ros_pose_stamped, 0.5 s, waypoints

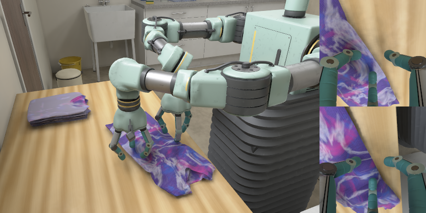R 441 17 36, 0 0 -100, -72 69 0, 50, tips 0 -33 147, 28 16 147, -28 16 147. L 597 60 36, 0 0 -100, 96 27 0, 50, tips 0 33 147, 28 -17 147, -28 -16 146. Base. Camera 731 632 509, -31 -82 -49, -93 36 0
right_pose: {position: {x: 0.4411, y: 0.0173, z: 0.0358}, orientation: {x: -0.391, y: 0.920, z: 0.000, w: 0.000}}
right_gripper: {position: 0.0497}
right_thumb: {thumb_x: 0.0000, thumb_y: -0.0333, thumb_z: 0.1466}
right_index: {index_x: 0.0282, index_y: 0.0163, index_z: 0.1468}
right_middle: {middle_x: -0.0284, middle_y: 0.0164, middle_z: 0.1466}
left_pose: {position: {x: 0.5969, y: 0.0600, z: 0.0363}, orientation: {x: -0.603, y: -0.798, z: 0.000, w: 0.001}}
left_gripper: {position: 0.0499}
left_thumb: {thumb_x: 0.0000, thumb_y: 0.0333, thumb_z: 0.1469}
left_index: {index_x: 0.0284, index_y: -0.0166, index_z: 0.1467}
left_middle: {middle_x: -0.0282, middle_y: -0.0164, middle_z: 0.1464}
base: {forward: 0.0000, left: 0.0000, turn_left: 0.000}

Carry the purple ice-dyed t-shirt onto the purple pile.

right_pose: {position: {x: 0.4413, y: 0.0183, z: 0.0202}, orientation: {x: -0.391, y: 0.920, z: -0.003, w: -0.002}}
right_gripper: {position: 0.0498}
right_index: {index_x: 0.0283, index_y: 0.0163, index_z: 0.1467}
right_middle: {middle_x: -0.0285, middle_y: 0.0164, middle_z: 0.1466}
left_pose: {position: {x: 0.5973, y: 0.0608, z: 0.0204}, orientation: {x: -0.606, y: -0.796, z: -0.001, w: -0.001}}
left_gripper: {position: 0.0496}
left_thumb: {thumb_x: 0.0000, thumb_y: 0.0331, thumb_z: 0.1471}
left_index: {index_x: 0.0283, index_y: -0.0170, index_z: 0.1471}
left_middle: {middle_x: -0.0291, middle_y: -0.0161, middle_z: 0.1468}
